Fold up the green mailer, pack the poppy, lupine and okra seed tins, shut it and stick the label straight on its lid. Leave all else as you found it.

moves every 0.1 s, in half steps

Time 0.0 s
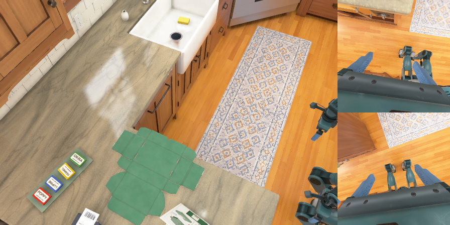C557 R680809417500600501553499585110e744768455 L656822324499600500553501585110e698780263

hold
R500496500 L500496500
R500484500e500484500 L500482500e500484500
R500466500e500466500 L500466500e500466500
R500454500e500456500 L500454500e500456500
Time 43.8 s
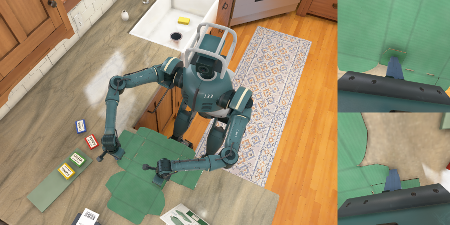C557 R420849399499600500412499547000e424781473 L479845367485598508545500589000e560799377

L492532503
R512506495 L497520500
R514506493
L500508500501500498500
hold
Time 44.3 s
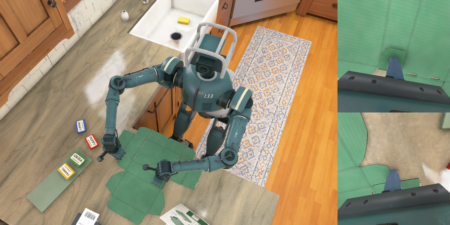C557 R420849399499600500412499547000e424781473 L478848367483598508547500588000e560801377

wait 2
R514502493
R514498493
R514492493
R515480492
R515470492
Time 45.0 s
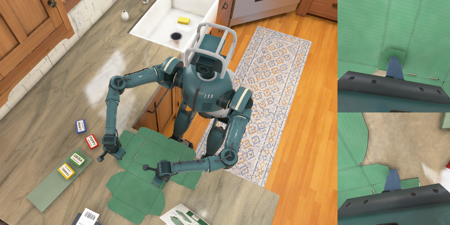C557 R421848399499600501412498547000e425780473 L479848367484598509547500588000e561801377

R520464489
R525462487
R531462482
R536468481
R538482478
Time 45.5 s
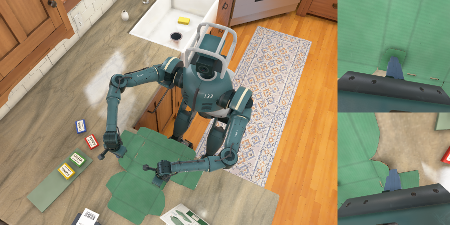C557 R425837397499600501412498547000e427776471 L479848367484598508547500588000e560801377

R541494477
R545504476
R541502477
R542504476495500493500
R542510476492500485500e505506491
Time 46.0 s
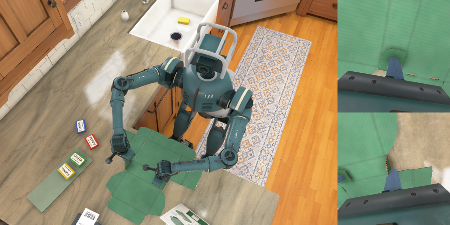C557 R437837391501600499412502547000e430776466 L479848367483598509547500588000e560801377

R539520476490500484500
R537528479490500484500
R530534484492500485500
R520536489495500488500
R512532492497500492500
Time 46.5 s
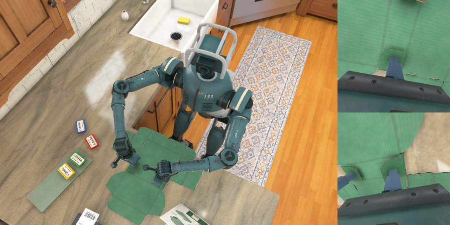C557 R446844386516598492413517546000e430781465 L479848367483598509547500588000e560801377

R505528494 L496508499
R495518488 L491508489
R486508477 L486510480
R485506474 L485510474
R488506477 L487510478
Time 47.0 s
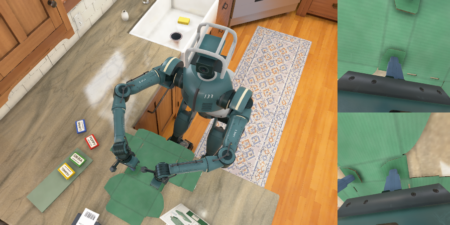C557 R444847382517598491413519546000e431785462 L476848364483598509547500588000e557801379

L492510485
hold
hold
hold
R485478505503500508500 L511482491497492495500
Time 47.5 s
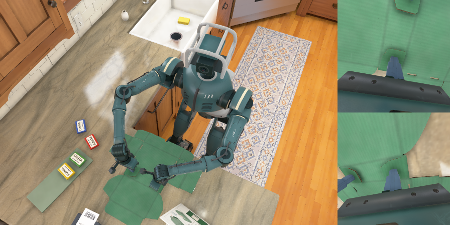C557 R444847381516598492413518546000e432785460 L476848362484598509546500589000e556801379

R467454516508500515500 L529458485493482486500
R454444532510500519500 L547444483492478482500e517454493
R449452546510500519500 L560450483493476481500
R460474561508500512500 L569470494493476483500
R477496575506500508500e467476562 L575492515495478488500
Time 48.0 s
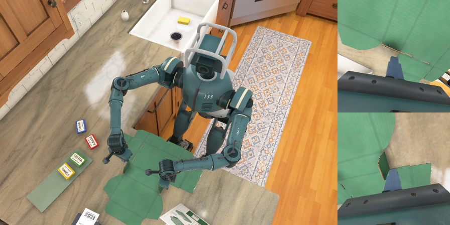C557 R432836393501600499412501547000e430776467 L491837360498600500526500597000e562792377

R495508585e464480575 L578506539498482493500
R511512591e463488582 L575512557501484498500
R516514594e465496586 L573516566501484498500
R515516595e471500586 L576518568501482498500
R515518595e476502585 L576518568501484498500e573508495
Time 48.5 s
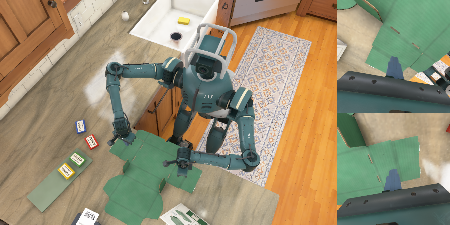C557 R434840419500600500412500547000e420773490 L512841376500600499510501600000e584795372

R516518594 L574518567503484500500e568508498
R515518590 L570520566503484500500e558506503
R514522581 L562524562501486498500
R513530561 L546530548501488498500
R510534538 L528534532
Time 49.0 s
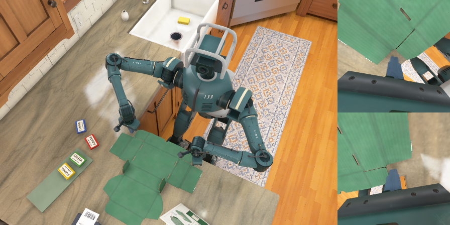C557 R438847440500600499412500547000e416777510 L528847392500600499497501600000e599798373

R507534517 L512534516503496500500
R505524504 L502526507
R502514501 L499514502500500500500
hold
hold
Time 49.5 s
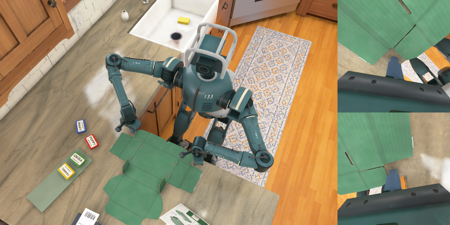C557 R439850441499600499412500547000e416779511 L529850393500600499495501600000e600800373

R512510495 L485508508
R522506490 L473506516
R522506490 L475504513
R511504494 L490500505
L492496503
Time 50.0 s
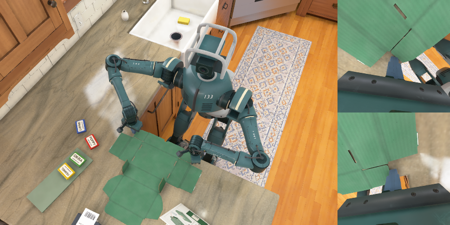C557 R441850440498600501412498547000e416779509 L526850395501600500495501600000e596800372

L492490503
L492480503
L489472506
L483464507
L478460510
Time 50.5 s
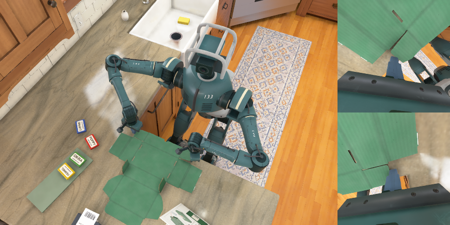C557 R441850440498600501412498547000e416778509 L524843395501600500496501600000e594797372

R510504495498498496500 L473462513
L468468515500502503500
L466482518500508503500
L462496520503516503500
L458504521503524503500
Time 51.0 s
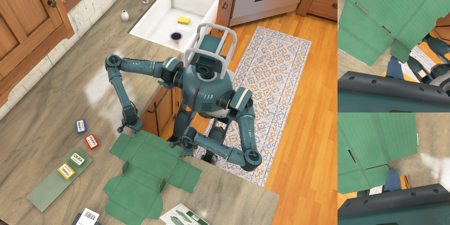C557 R441850440499600500412499547000e416779509 L516837400501600500504500600000e585794372

R507504495 L459502520500530503500
L458504521503532508500
L455508524507532514500e476508503
L456518523506530518500
L462526520506528518500
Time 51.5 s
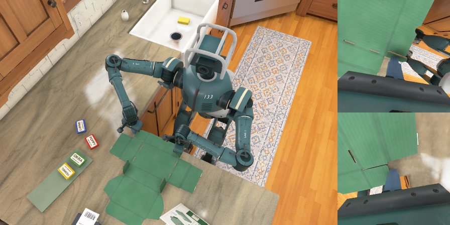C557 R441850440499600500412499547000e416779509 L504840406491599504533499594000e577796373

L470532516506526518500
L475536513505524515500
L485534508503516508500
L492530503500506503500
R507506495 L497518500
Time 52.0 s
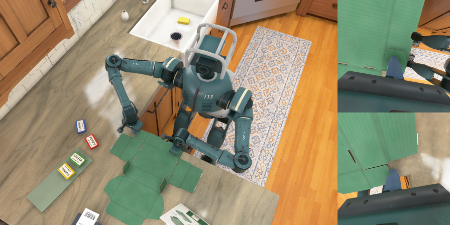C557 R441850440499600500412499547000e416779509 L499848408483598509547500588000e576803373

R510506495
R511504494
R510502495
R510498495
R511490494
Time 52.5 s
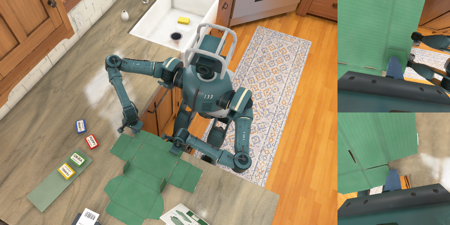C557 R442849440499600501412499547000e416779508 L499848408484598508547500588000e576803373

R511480494
R512472492
R515466489e505480494
R519462487
R524464484
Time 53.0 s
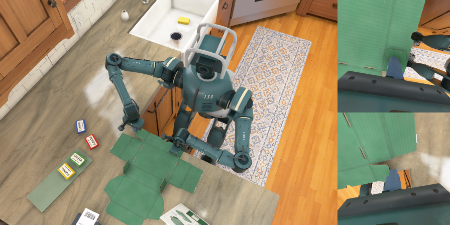C557 R444841439499600501411499546000e417775507 L499848408484598508547500588000e576803373

R530468481
R534480479
R535494478
R539504476
R539502476
